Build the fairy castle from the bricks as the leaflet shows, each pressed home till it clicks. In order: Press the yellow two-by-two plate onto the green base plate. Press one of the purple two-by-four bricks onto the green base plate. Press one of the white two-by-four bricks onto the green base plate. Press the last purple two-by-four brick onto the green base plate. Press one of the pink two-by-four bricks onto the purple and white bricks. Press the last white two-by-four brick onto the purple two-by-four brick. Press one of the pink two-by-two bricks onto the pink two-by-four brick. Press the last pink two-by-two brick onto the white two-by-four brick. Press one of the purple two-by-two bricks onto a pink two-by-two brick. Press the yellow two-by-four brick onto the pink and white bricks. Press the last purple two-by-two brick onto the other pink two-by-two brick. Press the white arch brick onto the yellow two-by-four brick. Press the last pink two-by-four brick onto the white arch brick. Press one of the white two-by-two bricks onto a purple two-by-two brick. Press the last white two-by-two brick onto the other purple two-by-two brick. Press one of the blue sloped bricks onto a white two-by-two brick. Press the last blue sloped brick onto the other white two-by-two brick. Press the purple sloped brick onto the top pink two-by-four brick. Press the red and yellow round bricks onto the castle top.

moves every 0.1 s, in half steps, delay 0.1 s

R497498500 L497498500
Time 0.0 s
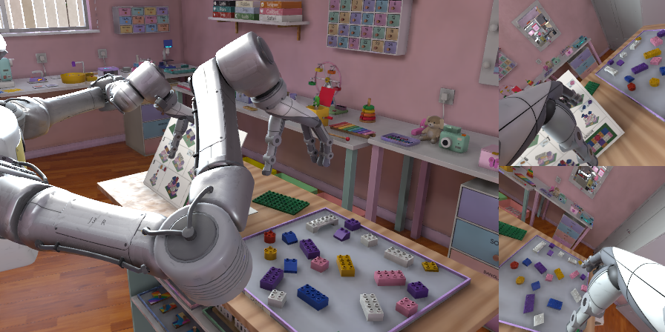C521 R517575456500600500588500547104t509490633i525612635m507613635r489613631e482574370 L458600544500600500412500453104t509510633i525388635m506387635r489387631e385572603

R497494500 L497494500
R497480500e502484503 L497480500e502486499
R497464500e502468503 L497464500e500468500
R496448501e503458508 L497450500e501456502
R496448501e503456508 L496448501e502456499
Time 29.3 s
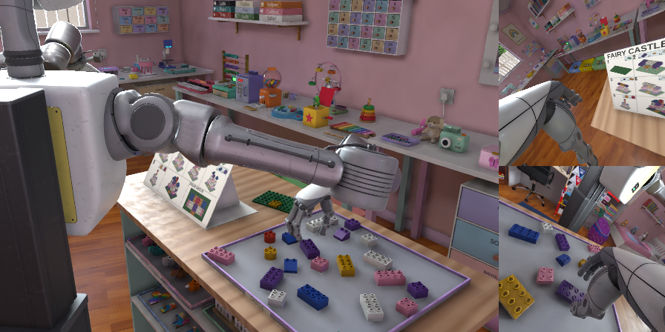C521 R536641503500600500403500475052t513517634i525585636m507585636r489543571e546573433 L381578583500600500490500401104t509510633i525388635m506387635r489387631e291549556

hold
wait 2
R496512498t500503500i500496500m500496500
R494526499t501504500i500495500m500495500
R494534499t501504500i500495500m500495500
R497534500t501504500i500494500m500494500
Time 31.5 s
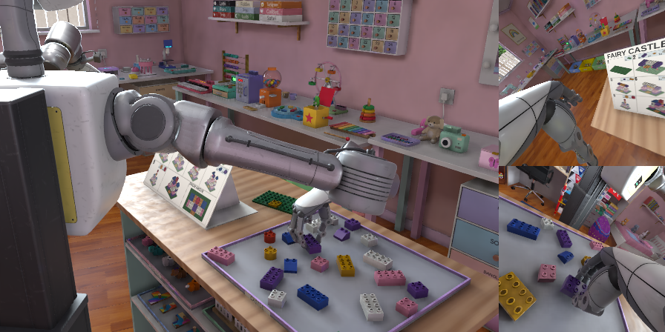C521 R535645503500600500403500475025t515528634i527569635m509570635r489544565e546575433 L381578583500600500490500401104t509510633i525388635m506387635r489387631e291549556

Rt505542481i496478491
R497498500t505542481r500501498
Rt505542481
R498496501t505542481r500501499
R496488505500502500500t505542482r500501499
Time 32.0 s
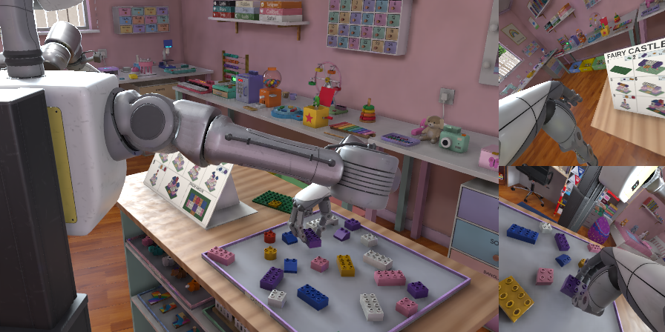C521 R535642503500600499403500476025t515528634i527569635m508570635r489545561e546573433 L381578583500600500490500401104t509510633i525388635m506387635r489387631e291549556

R494478515500506500500t505542482
R486472541502514499500t505542481
R478472567502522499500t505542481
R472480589501528502500t505542481e504532558
R472490599501532502500t506542481e500544566
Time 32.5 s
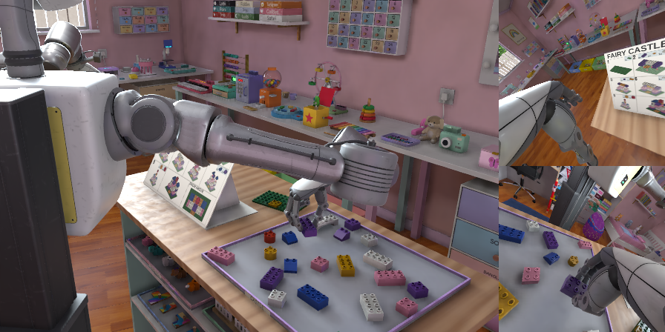C521 R533637512501600500401501485025t515528634i527569635m508570635r489546560e547573438 L381578583500600500490500401104t509510633i525388635m506387635r489387631e291549556

R470496603500534500500t506542481
R469498604502534499500t506542481
R469498604503534500500t506542481
R469500604503534500500t506542481
R467498605502534499500t506542481
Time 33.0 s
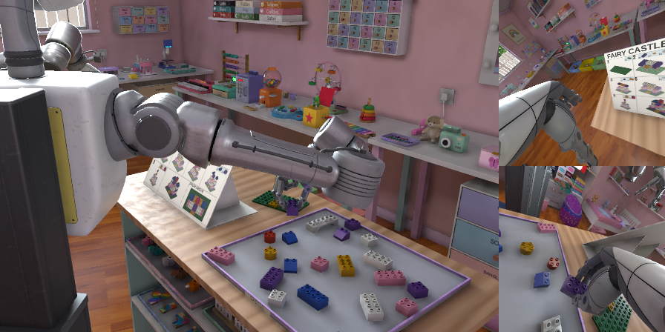C521 R526636538500600499401500514025t515528634i527569635m508570635r489546560e547583455 L381578583500600500490500401104t509510633i525388635m506387635r489387631e291549556

R469500604502534499500t506542481e481534575
R469500604503534500500t506542481
R467502603503534500500t506542481
R468508600503532498500t506542481
R471516595503532498500t506542481
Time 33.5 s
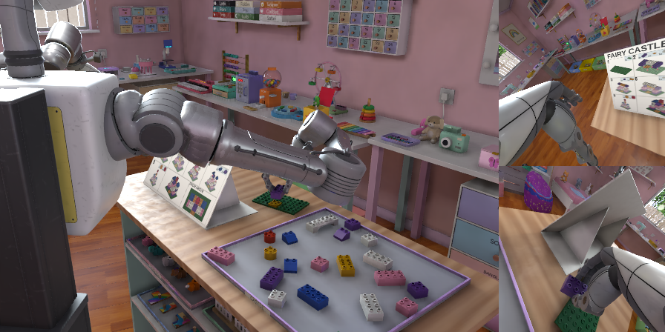C521 R518637566499600499410500543025t515528634i527569635m508570635r489546560e542590475 L381578583500600500490500401104t509510633i525388635m506387635r489387631e291549556

R476520581502526499500t506542481
R482522562503520500500t506542481
R485518539503514500500t506542481
R490510520503510498500t506542481
R496504508t506542481
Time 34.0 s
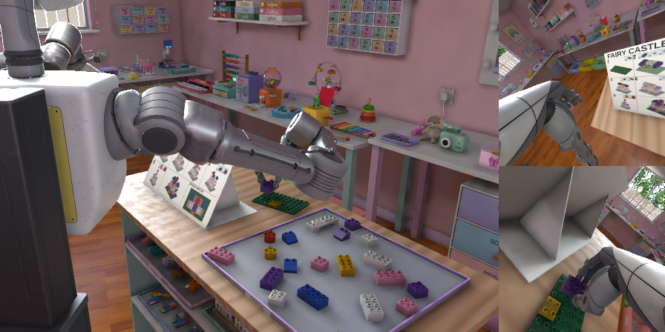C521 R512642586499600499421500561025t515528634i527569635m508570635r489546560e536594489 L381578583500600500490500401104t509510633i525388635m506387635r489387631e291549556

Rt506542481
R497500500t506542481
R497498500t506542481
Rt506542481
Rt507542481
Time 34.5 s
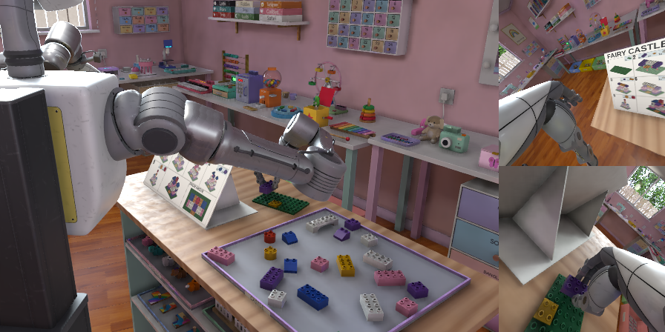C521 R512643587500600500422500563025t515528634i527569635m508570635r489546560e536594489 L381578583500600500490500401104t509510633i525388635m506387635r489387631e291549556

R498500497t507542481
R496508498t507542481
R496518501t507542481i496477491
R497524500t507542481
R498522497t507542481
R498516497t507542481
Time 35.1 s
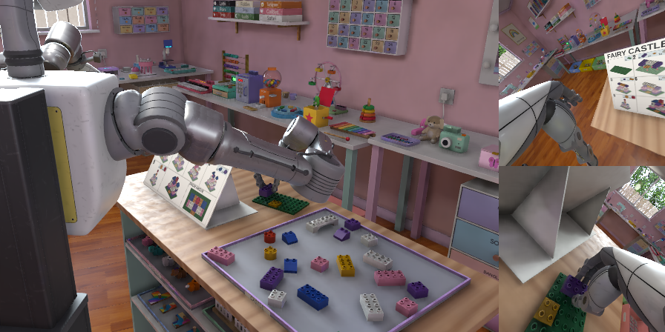C521 R512646587500600500422500563025t515528634i528569635m508570635r489546560e535596490 L381578583500600500490500401104t509510633i525388635m506387635r489387631e291549556

R499508498t507542481
R499504498t507542481
Rt507542481
Rt507542481
Rt507542481
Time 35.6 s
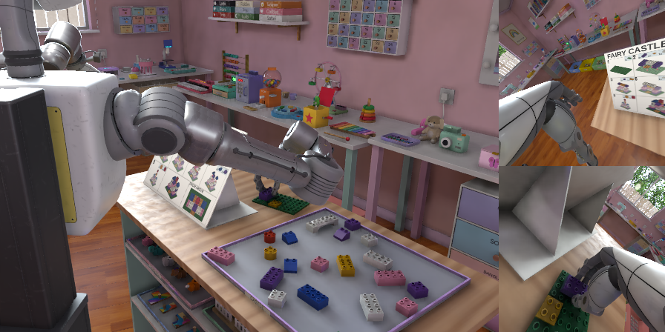C521 R512649587500600500422500563025t515528634i528569635m508570635r489546560e534597489 L381578583500600500490500401104t509510633i525388635m506387635r489387631e291549556

Rt507542481
R499496498
R499494498500502500500
hold
R499498498500504500500
R499510498
R499522498
R499528498
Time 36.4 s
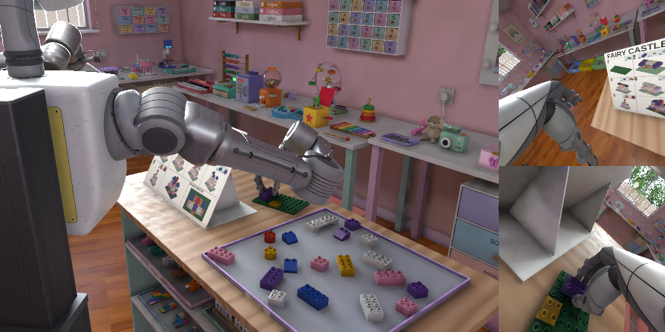C521 R512649587500600500424500564025t515528634i528569635m508570635r489546560e535597489 L381578583500600500490500401104t509510633i525388635m506387635r489387631e291549556

R499534498
Rt505543482i495479492
R499528498t505543481
Rt505543481
Rt505543481
R500526497t503533489i497484495m498485494
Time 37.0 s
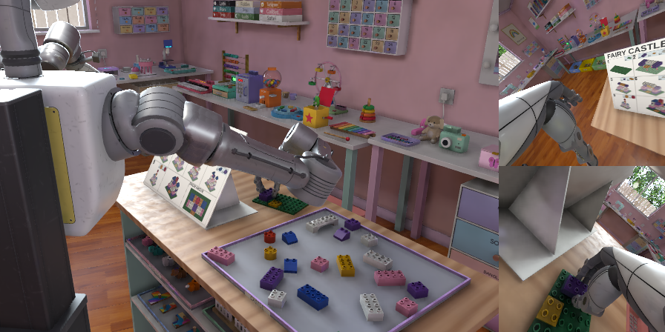C521 R512650588500600501423500564025t515527633i527568635m508569634r489546560e534598490 L380578583500600500490500401104t509510633i525388635m506387635r489387631e291549556

R500512497t501512497i499495498m499495498e494512499
R500500497t500499500i500501500m501500500
R499498498m501500500
Ri500501500m500501500
Rt500501500i500501500
R499496496t500498500i500503500m500503500
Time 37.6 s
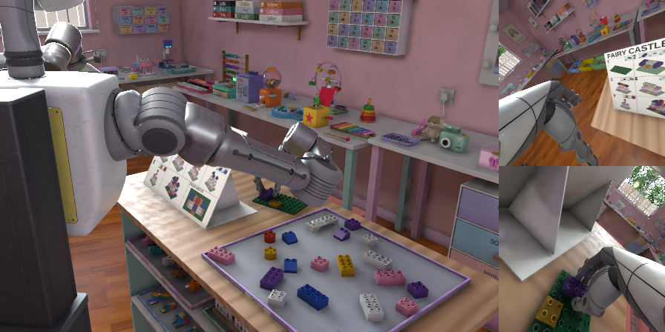C521 R512650588500600500423500564029t514524634i527569635m509570635r489546560e534598490 L381578583500600500490500401104t509510633i525388635m506387635r489387631e291549556

R499484498t499495500i500508500m500507500r500499503
R499470498t499493500i499511500m499512500r500498506
R501450492500496500500t499492500i499512500m499512500r500498508
R510442477500492500500t499496500r500499506
R528448451500482500500r500499505
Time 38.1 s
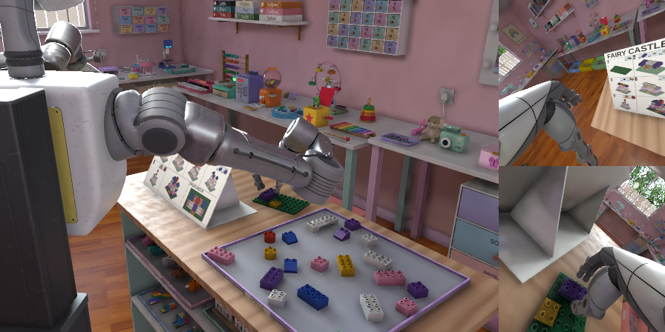C521 R512645587500600500423500564048t513518634i526581635m508582635r489544566e535596489 L381578583500600500490500401104t509510633i525388635m506387635r489387631e291549556

R546462428500470500500
R555478413498462501500
R559490405498460501500
R559496402498460501500
R559496402500458500500
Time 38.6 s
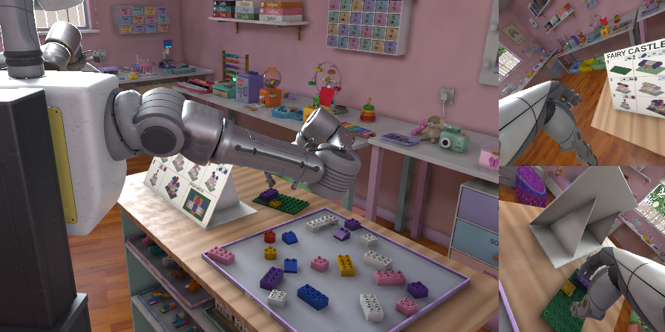C521 R524636569500600500409500541053t513516634i526585635m507586635r489543571e542589478 L381578583500600500490500401104t509510633i525388635m506387635r489387631e291549556

R560498404499458498500e513482465
R560498404497458500500e510484467
R560498404497460500500
R561496401497458500500
R561496401497458500500
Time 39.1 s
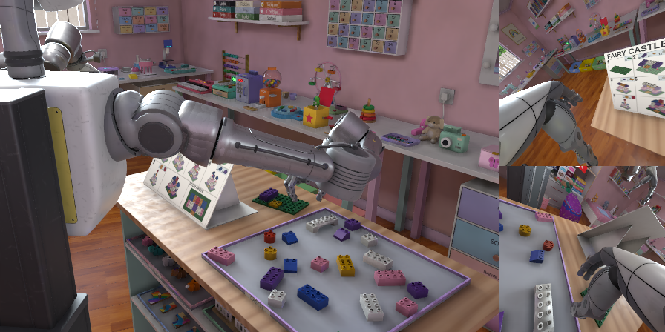C521 R540636545500600501400500506053t513516634i526585635m507586635r489543571e546583465 L381578583500600500490500401104t509510633i525388635m506387635r489387631e291549556

R561496401497458500500
R559496402497458500500e511456472
R559496402499460498500e511444469
R559498402499460498500e511440474
R561498401497458500500e507438480
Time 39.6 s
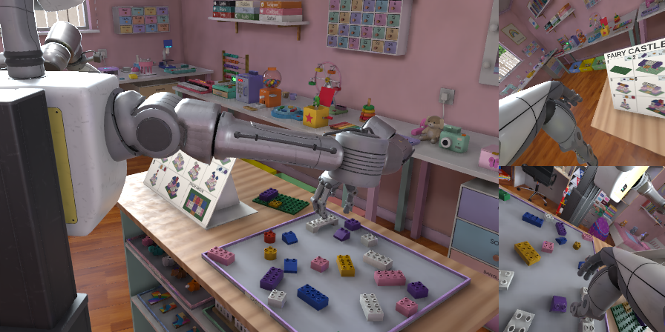C521 R556635520500600501405500469053t513516634i526585635m507586635r489543571e549571455 L381578583500600500490500401104t509510633i525388635m506387635r489387631e291549556

R560504404497460500500
R558512408499462498500
R548518418499466498500
R539520433499472498500
R526518455499482498500
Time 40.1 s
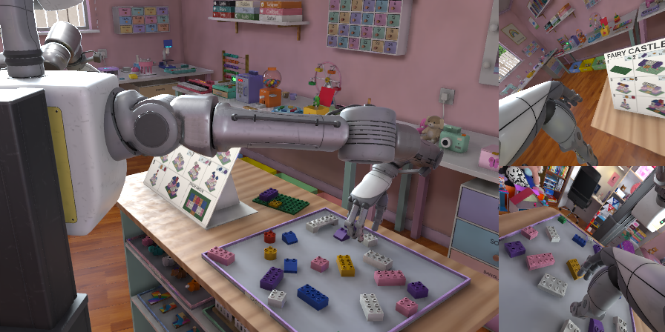C521 R571637497500600500421500439053t513516634i526585635m507586635r489543571e550558448 L381578583500600500490500401104t509510633i525388635m506387635r489387631e291549556

R515512474499488498500
R505504486
hold
R499498496
R498498497500500500500
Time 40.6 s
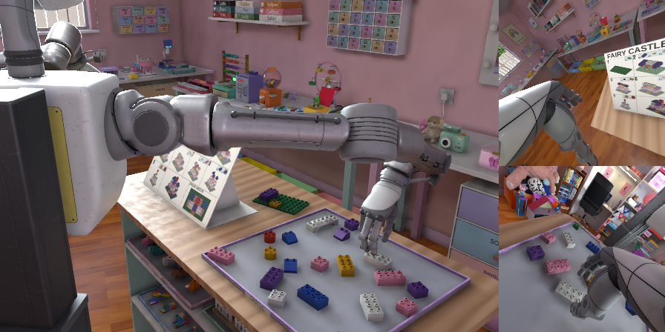C521 R576640490500600500428500431053t513516634i526585635m507586635r489543571e550558446 L381578583500600500490500401104t509510633i525388635m506387635r489387631e291549556

R498498497
hold
R499500498t500503500i500499500m499499500
R496510498t501506501i500495501m499496501
R496524498t501505500
R496534498t501504500i500495500m500496500
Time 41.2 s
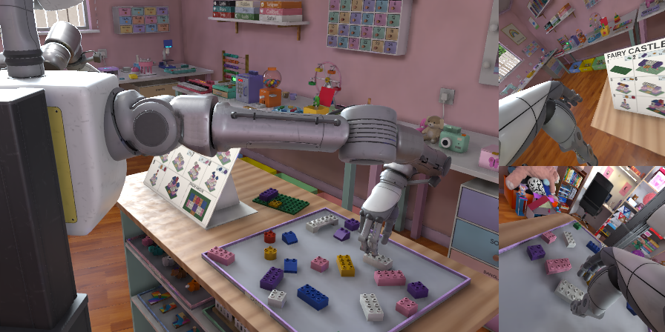C521 R576642490500600500428500431047t514520634i526582636m507583635r489543571e550558447 L381578583500600500490500401104t509510633i525388635m506387635r489387631e291549556

R496534498t501504500i500494500m500495500
R497524500i500494500m500495500
R497512500t501503500i500494500m500495500
R497502500t501504500i500494500m500495500
Rt501504500i500494500m500495500
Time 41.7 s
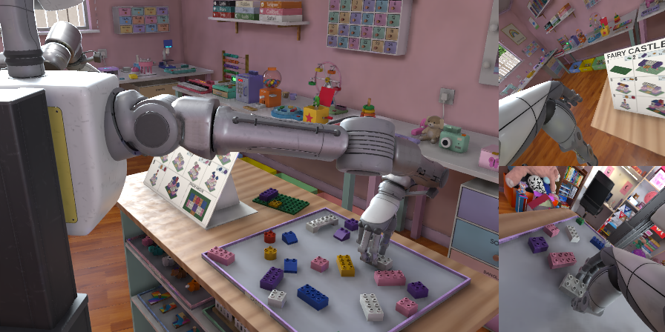C521 R575649490500600500428500431033t514525634i526573636m506576635r489543571e550564448 L381578583500600500490500401104t509510633i525388635m506387635r489387631e291549556

R498498497t501504500i500494500m500495500
Rt500499500i499499499m500495500
Ri499500499m500495500
Rt501510498i499493498m500497498
Rt503529492i498484496m500490495r500501498
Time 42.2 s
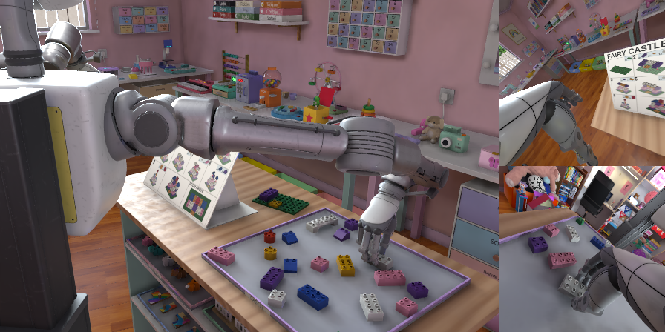C521 R575649490500600500428500431029t514525634i526571635m506570636r489543571e550564448 L381578583500600500490500401104t509510633i525388635m506387635r489387631e291549556

R497494500t505543483i497478493m499483492r500500497
R496482498t506545480i496476491m499481491r500500497
R498472497t506544480i496475490m499480491r500500497
R498462497t505543481r500500497
R498460497t505543481r500500497
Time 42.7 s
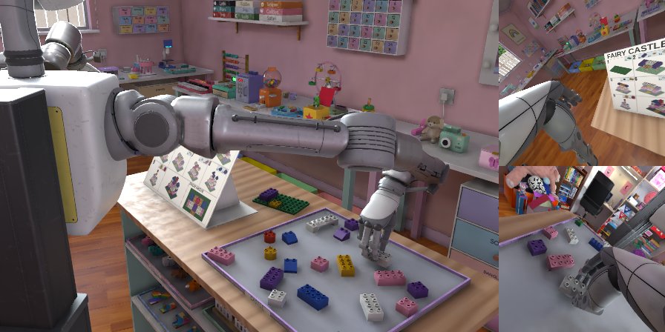C521 R575645490500600500428500431025t515529634i525569636m506570635r489544567e550562447 L381578583500600500490500401104t509510633i525388635m506387635r489387631e291549556

R499472498t505543481r500501497
R499488498t505543480r500501497
Rt505544480r500501497
Rt505543480
Rt505543481r500501498
